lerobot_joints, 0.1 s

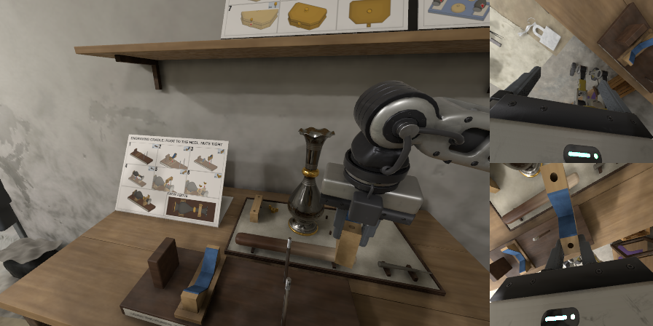R joints 107 61 -82 128 -81 106 105, 352 -241 228, 17 -12 -98, -60 -80 -1, 28. L joints 147 58 -123 103 -59 101 -141, 380 299 308, 0 0 -100, 0 -100 0, 110. Torso joints 397. Base. Camera 131 -18 467, 90 -17 -39, -19 -98 0
{"right_j1.pos": 107.0, "right_j2.pos": 60.7, "right_j3.pos": -81.6, "right_j4.pos": 128.1, "right_j5.pos": -80.8, "right_j6.pos": 105.8, "right_j7.pos": 104.5, "right_grip.pos": 25, "left_j1.pos": 147.4, "left_j2.pos": 57.6, "left_j3.pos": -123.2, "left_j4.pos": 102.7, "left_j5.pos": -58.9, "left_j6.pos": 101.1, "left_j7.pos": -140.5, "left_grip.pos": 100, "t1.pos": 397.0, "forward.pos": 0.0, "left.pos": 0.0, "turn_left.pos": 0.0}

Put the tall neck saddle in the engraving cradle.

{"right_j1.pos": 110.0, "right_j2.pos": 55.5, "right_j3.pos": -78.0, "right_j4.pos": 132.5, "right_j5.pos": -74.0, "right_j6.pos": 105.7, "right_j7.pos": 105.5, "right_grip.pos": 0, "left_j1.pos": 147.4, "left_j2.pos": 57.6, "left_j3.pos": -123.2, "left_j4.pos": 102.7, "left_j5.pos": -58.9, "left_j6.pos": 101.1, "left_j7.pos": -140.5, "left_grip.pos": 100, "t1.pos": 396.7, "forward.pos": 0.0, "left.pos": 0.0, "turn_left.pos": 0.0}
